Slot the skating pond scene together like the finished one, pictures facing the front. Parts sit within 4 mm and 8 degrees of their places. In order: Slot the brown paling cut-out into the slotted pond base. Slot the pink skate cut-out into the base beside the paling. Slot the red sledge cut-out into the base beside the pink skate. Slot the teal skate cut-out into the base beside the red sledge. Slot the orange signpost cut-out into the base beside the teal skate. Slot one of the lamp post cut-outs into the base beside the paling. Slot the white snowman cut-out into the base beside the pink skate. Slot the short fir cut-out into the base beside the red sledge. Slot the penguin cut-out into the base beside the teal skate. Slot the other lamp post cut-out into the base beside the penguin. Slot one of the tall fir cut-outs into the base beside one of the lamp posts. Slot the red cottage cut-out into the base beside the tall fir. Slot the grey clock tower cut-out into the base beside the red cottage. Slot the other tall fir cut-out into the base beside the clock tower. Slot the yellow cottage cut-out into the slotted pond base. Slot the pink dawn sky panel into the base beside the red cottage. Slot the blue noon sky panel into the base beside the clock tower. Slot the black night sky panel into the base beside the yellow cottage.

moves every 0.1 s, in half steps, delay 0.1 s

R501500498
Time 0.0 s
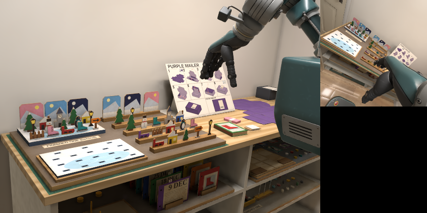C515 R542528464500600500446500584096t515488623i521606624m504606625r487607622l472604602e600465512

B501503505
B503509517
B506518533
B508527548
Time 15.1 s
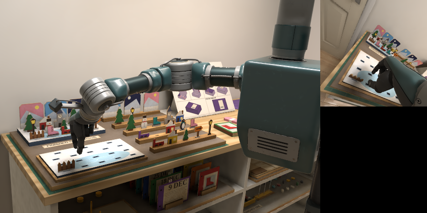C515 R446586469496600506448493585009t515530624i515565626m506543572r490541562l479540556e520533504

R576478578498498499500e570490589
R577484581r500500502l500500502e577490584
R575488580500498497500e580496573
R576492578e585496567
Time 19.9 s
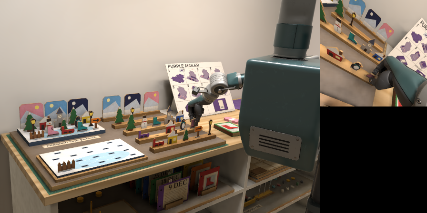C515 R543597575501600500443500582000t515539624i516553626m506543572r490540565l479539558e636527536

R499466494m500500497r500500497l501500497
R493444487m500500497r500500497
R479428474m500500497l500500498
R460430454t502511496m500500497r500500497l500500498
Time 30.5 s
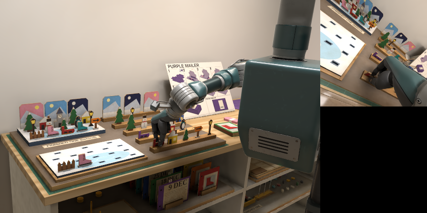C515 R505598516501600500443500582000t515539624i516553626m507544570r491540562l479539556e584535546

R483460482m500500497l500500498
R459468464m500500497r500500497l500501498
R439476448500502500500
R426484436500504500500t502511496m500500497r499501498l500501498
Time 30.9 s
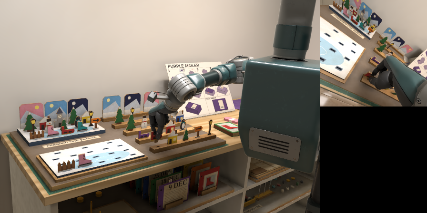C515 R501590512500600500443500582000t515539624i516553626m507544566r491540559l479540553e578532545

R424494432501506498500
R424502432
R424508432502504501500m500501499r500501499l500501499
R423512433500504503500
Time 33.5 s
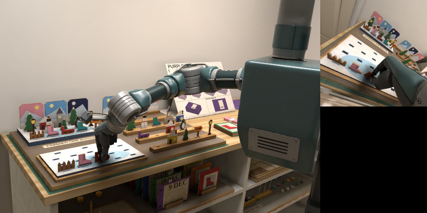C515 R461598478497600505448494585000t515539624i516553626m507545563r490543556l478542551e530539516

R502508497
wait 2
R501504498t501505499i501494498
R501502498t500501500i500499500
Rt500499500i500501500
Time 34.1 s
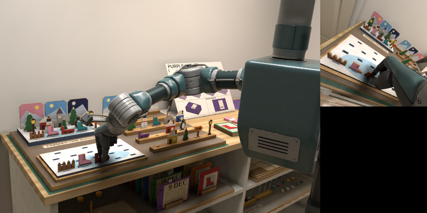C515 R461599478496600505448494585000t515539624i516553626m507545563r490543556l478542551e530540516

R501500498t500499500i500502500
R501498498t500498500
R501494498t500497500i499503500
R503484500t500491500i499508500m500499504r500499504l500499503
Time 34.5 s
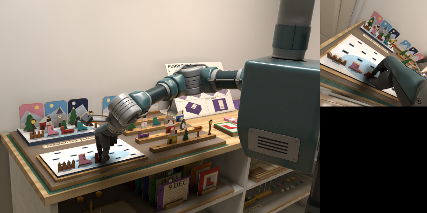C515 R461599478497600505448494585000t515537624i516555626m507545563r490543556l478542551e530540516

R505476506t500493500i499507499
R516472532t500497500m500499508r500498507l501498506
R527470561l500499504
R537470581501498498500r499501503l500500503
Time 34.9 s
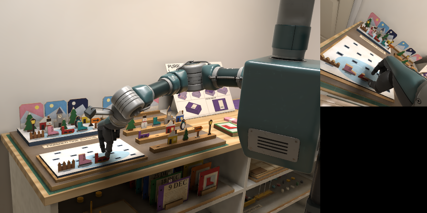C515 R463594483497600505448494585008t515530624i515562625m507543569r490541562l479540555e532537519

R542472590m499500502r500500502l500500502
R542474593500498497500m499500502r500500502
R541476594501498496500m500500502r500499503
R541476594501498496500m500500502r500499501l501500501
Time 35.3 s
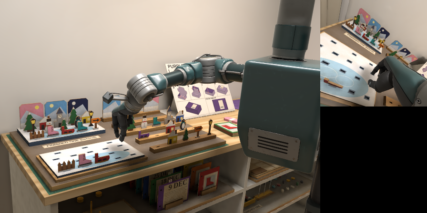C515 R472588503498600505447495584007t515531624i515563625m506543572r490541565l478540558e547531533

R542478593499498494500r500499501
R542480593501498496500
R541482594501498496500m500501501
R543486596501498496500
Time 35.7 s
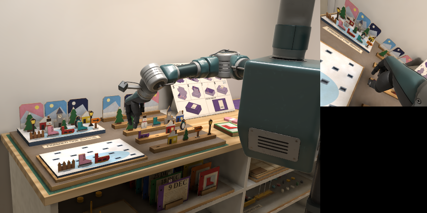C515 R482584525502600505445497583007t515531624i515563625m506543574r490540566l479540559e565527542

R543488596501498496500l500499501
R543492596501498496500
R543496596
R543504596501498498500
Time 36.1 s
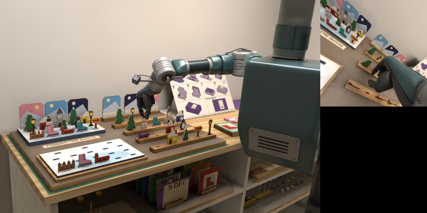C515 R491582546505600505444499583007t515531624i515563625m506544575r490540566l479539560e582526546

R542510593
R539518588501500498500
R536522578
R526520555
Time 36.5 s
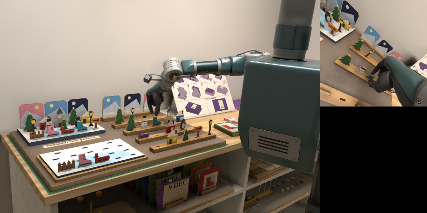C515 R500585567506600505443500582007t515531624i515563625m506544575r490540566l479539560e594527547

R515514529
R507508510
hold
hold
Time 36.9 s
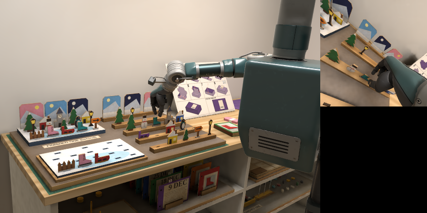C515 R503588573506600505443500582007t515531624i515563625m506544575r490540566l479539560e598528547

hold
hold
hold
R500498497
hold
R498498496
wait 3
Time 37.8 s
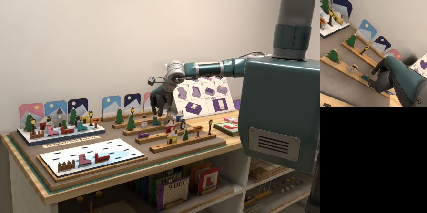C515 R503588573506600505443499582007t515531624i515563625m506544575r490540566l479539560e597528547

R501516496
R500534497t500503500i500498500
R500540497t500505500i500496500
R500532497
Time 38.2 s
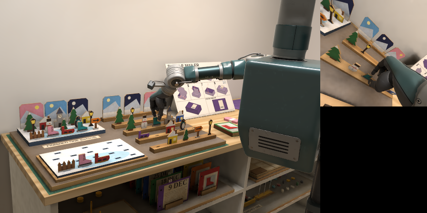C515 R503593573506600505443499582006t515533624i515562625m506544575r490540566l479539560e597529547

R501520496499500502500t500504500i500496500
R502510497t500504500i500496500
R501504498t500504500i500496500
Rt500504500i500496500
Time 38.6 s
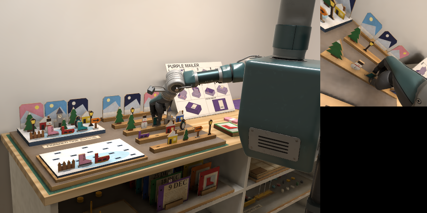C515 R503597573506600504443500582000t515538624i516557625m506544575r490540566l479539560e596531547

R500500497t500504500i500495500
Rt500502499i500497499m500500499
Rt501506497i501493497m500500498r500501498l500501498
R501496498t502511495i502490495m500500497r500500497l501500497
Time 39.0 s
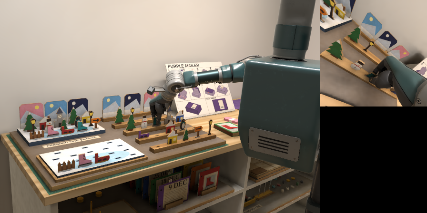C515 R502597573505600504443500582000t515539625i516555626m506544574r490540566l479539560e596531547

R501484498i502490496m500500497r500500497l501500497
R501468496m500500497r500500497l501501497
R497458485t501509497m500500497r500500497l501500497
R492456471m500500497r500500497l500500498
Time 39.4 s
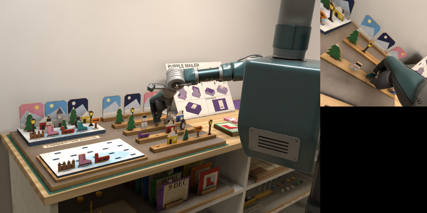C515 R502593573505600504443500582000t515541623i517555625m506544570r490540562l479540556e597530547

R481460445m500500497r500500497l500500498
R472466421501500498500e469484501
R468474407501502498500m500500497r500501497l500501498
R468480403
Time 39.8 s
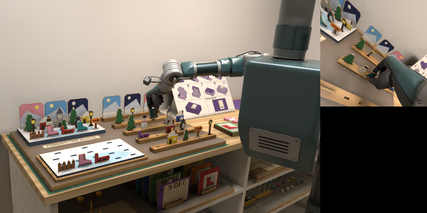C515 R498585560506600505443499582000t515541624i517555625m506544567r490540559l479540553e593527547

R467486402500502500500
R467490402500504500500m500500497r499501499l500501499
R467494402
R467498402498502499500
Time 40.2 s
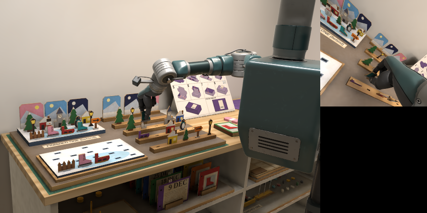C515 R490582539506600505445499584000t515541624i517555625m506544564r490541557l478541552e581526546

R466502399500504500500m500501499r500501499l500501499
R466506399
R467510402500502500500
R466514403498502499500
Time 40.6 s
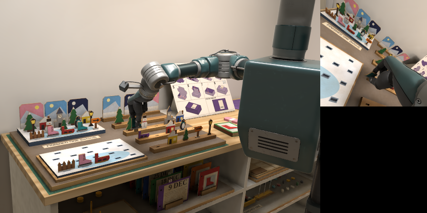C515 R483583517506600505447499585000t515541624i517555625m507545562r490542556l478542551e564527542

R467520405
R469524406
R471526413
R474528422
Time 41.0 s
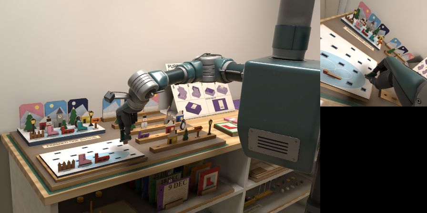C515 R476588497506600505448499585000t515541624i517555625m507545562r490542556l478542551e547531533

R482524444
R490518467
hold
R499502494
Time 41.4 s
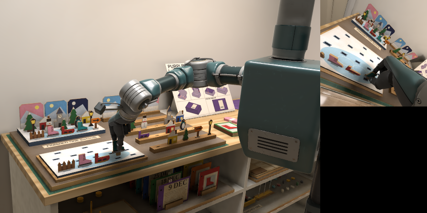C515 R472593487506600505448499585000t515541624i517555625m507545562r490542556l478542551e538534525

hold
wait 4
R502500497
R501504496
R501508496503498500500t502509497i501490496r500501500
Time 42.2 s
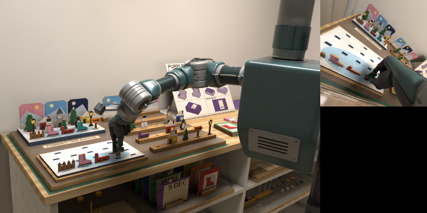C515 R472593487506600505448499585000t515541624i517555625m507545562r490542556l478542551e537535525

R501510496
R501510496502500501500
R502510494505500504500
R505510494508500506500
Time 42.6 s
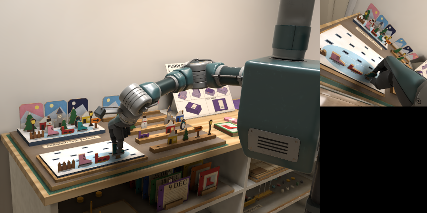C515 R472595486506600506447498585000t515540624i516554625m507545562r490543556l478542551e537536524

R505510494508500506500e494492495
R502512494505500504500e492488494
R501512496e492486494
R501510498
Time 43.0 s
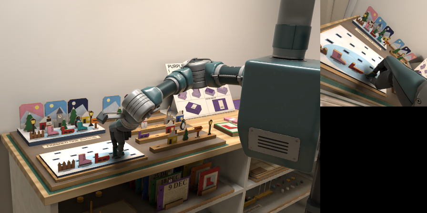C515 R472597486502599511447492584000t515541624i516555625m507545562r490543556l478542551e536534523

hold
hold
R501502498t501505499i501495499
Rt499500500i500500501
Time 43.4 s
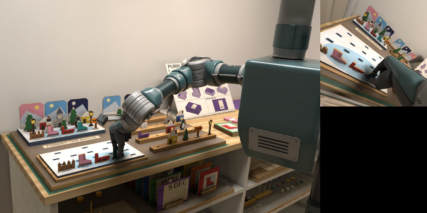C515 R472598486502599511447492585000t515541624i516554625m507545562r490543556l478542551e535533523

R501500498t500499500i500501500
Rt500498500i500501499
R501496498t501498500i500502499
R502494497t500497500i499503500
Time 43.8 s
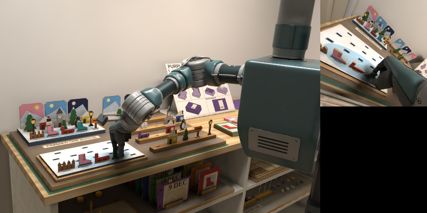C515 R472598486502599511447492585000t515539624i516556625m507545562r490543556l478542551e535533523

R503484500t500494500i499505500m500499504r500499502l500498503
R509474504t500494500r500498506l500499503
R531470521m500499508r500499505l501498506
R554470541i500502500m500500505r500499503l501500504
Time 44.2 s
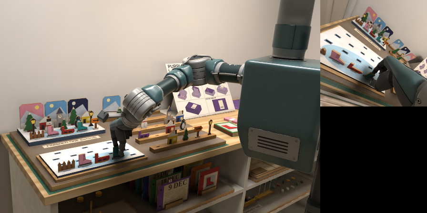C515 R473595487502599511447492585004t515534624i516561625m507544565r490542559l478541553e536531524

R570470556t500499500m500501504r500500502l500500503
R578474562497498500500m500500502r500500502l500500502
R581476565494498501500m500500502r500500502
R583478566496498499500m499500502r500500502
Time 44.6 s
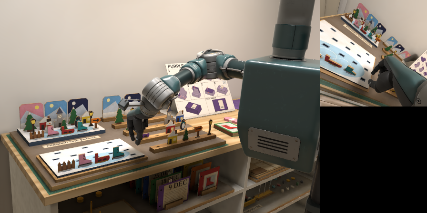C515 R487589498501600510447492584007t515532624i516563625m507544571r490541563l478540557e552527536

R583480566496498499500m499500502r500500502l500500501
R581482565494496501500m500500502
R581484565494496501500r500499501
R583486566496498499500r500499501l501499501
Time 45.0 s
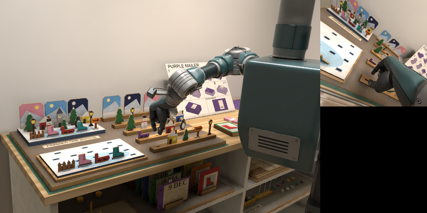C515 R505585513501600505445496583007t515532624i516563625m506544573r490541565l478540559e579524546

R583490566496498499500
R583494566497498500500
R583500566497500500500
R583504566497500500500
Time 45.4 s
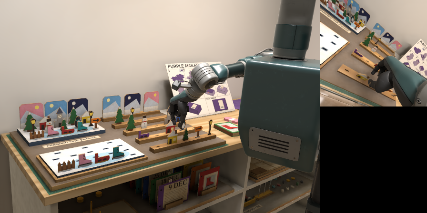C515 R524583528501600502443499582007t515532624i516563625m507544574r490540566l479539560e611524545

R578510562
R569516555
R548516539
R530512523
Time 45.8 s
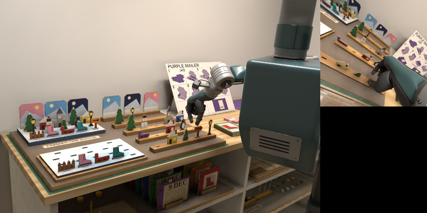C515 R541585542500600500443500582007t515532624i516563625m507544574r490540566l479539560e637527536

R513506510
hold
hold
hold
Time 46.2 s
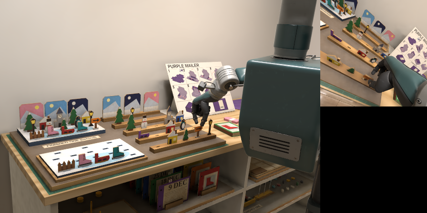C515 R545587546500600500443500582007t515532624i516563625m507544574r490540566l479539560e641527533

hold
R501510498
R501520498t500501500i500499500
R500522497t500503501i500497501
R500518497
